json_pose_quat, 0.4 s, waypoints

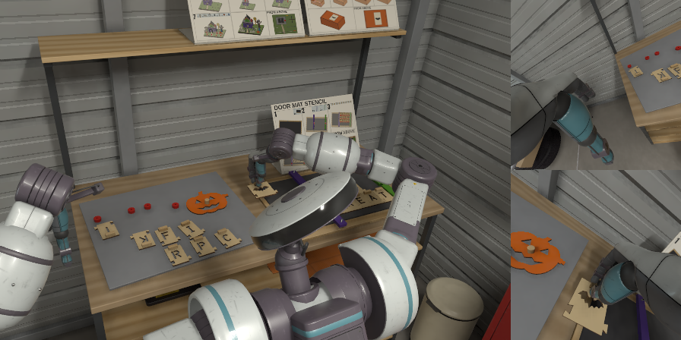R 798 -239 93, 1 0 -100, 100 1 1, 6, tips 21 50 153, 29 76 154, 6 76 154. L 455 476 304, 0 1 -100, -97 -26 0, 119, tips 21 14 152, 30 -130 154, 6 -130 154. Base. Camera -449 439 1021, 75 -40 -53, -44 -90 6
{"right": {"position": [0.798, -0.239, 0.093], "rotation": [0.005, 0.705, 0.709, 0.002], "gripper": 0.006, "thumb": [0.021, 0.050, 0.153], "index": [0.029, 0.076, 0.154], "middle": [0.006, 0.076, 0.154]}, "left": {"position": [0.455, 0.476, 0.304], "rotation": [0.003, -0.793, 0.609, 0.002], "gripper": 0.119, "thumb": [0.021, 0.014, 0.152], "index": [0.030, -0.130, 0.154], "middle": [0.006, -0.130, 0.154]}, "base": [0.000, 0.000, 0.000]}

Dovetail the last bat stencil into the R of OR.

{"right": {"position": [0.779, -0.384, 0.093], "rotation": [0.004, 0.708, 0.706, -0.003], "gripper": 0.000, "thumb": [0.024, 0.072, 0.143], "index": [0.029, 0.062, 0.149], "middle": [0.006, 0.067, 0.150]}, "left": {"position": [0.455, 0.476, 0.303], "rotation": [0.003, -0.793, 0.609, 0.003]}}
